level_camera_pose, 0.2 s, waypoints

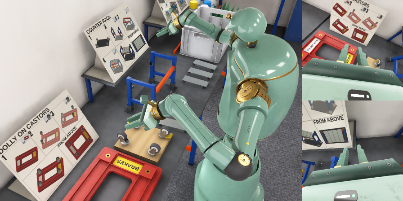R 58 773 1546, -79 58 21, 26 0 97, 27. L -75 768 772, -81 58 13, 17 1 99, 26. Base. Camera 1074, 1 64 76, 100 -1 0
R515693636421558521526500597027 L481692443419558513517501599026 B500500500

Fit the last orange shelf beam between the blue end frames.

R517697642425558533540500592027
